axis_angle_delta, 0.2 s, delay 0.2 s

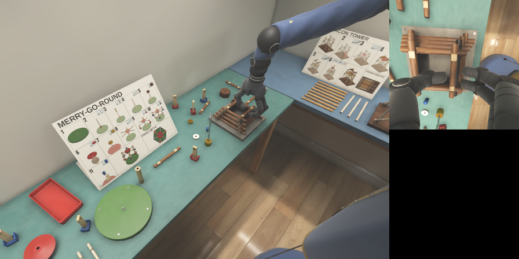R 722 11 90, 0 0 -100, -90 -43 0, 29, tips 0 -26 159, 15 25 160, -15 25 160. Base. Camera 81 534 783, 64 -25 -72, -35 -94 1

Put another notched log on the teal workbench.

position: 0.0 0.0 -0.9; gripper: 1.5; thumb: 0.0 0.6 -0.1; index: 0.0 -0.9 0.0; middle: 0.0 -0.9 -0.1
base: 0.0 0.0 0.0
